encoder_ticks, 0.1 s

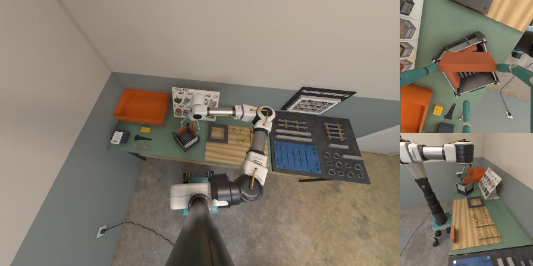R joints 87 31 -90 116 90 -76 -75, 485 42 1049, -5 24 -97, -94 33 13, 105, tips 0 -65 199, 57 36 199, -39 23 200. Torso joints 475. Base. Camera 37 -11 1975, 39 -2 -92, -7 -100 0
3035,2396,1019,3366,3075,1185,1193,105,0,-65,199,57,36,199,-39,23,200,475,0,0,2048

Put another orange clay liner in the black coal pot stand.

3034,2290,1010,3325,3086,1183,1112,93,0,-55,199,46,22,199,-41,24,199,473,0,0,2048
